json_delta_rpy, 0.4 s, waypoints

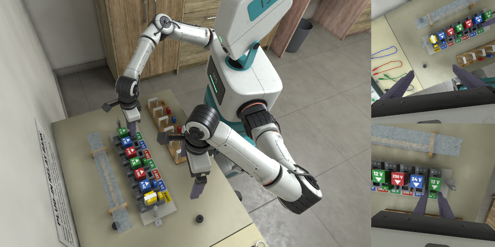R 496 46 72, 1 0 -100, 25 -97 0, 31. L 335 376 272, 0 0 -100, 0 -100 0, 128. Base. Camera 479 678 952, -20 -57 -80, -97 21 10

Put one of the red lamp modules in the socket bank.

{"right": {"position": {"x": -28.0, "y": -76.9, "z": 47.5}}, "left": {"position": {"x": -5.0, "y": -99.0, "z": -37.0}, "rotation": {"roll": -0.2, "pitch": 0.1, "yaw": 3.1}, "grip": 0.68}}
